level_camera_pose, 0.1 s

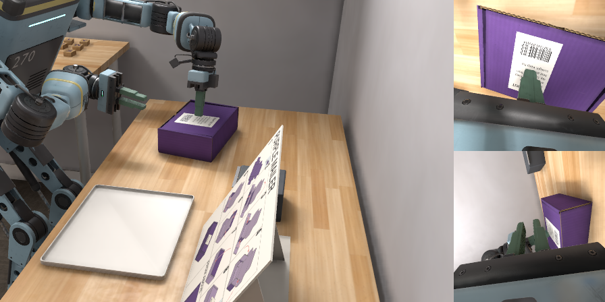R -212 508 1293, 94 14 -32, -14 99 5, 15. L -56 558 1360, -6 98 -20, 30 21 93, 0. Base. Camera 656, 2 45 89, 100 -4 0
R447627573594514468486599505015 L486639590494598480530521593000 B500500500

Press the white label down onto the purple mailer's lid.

L486642590493598480530521593000
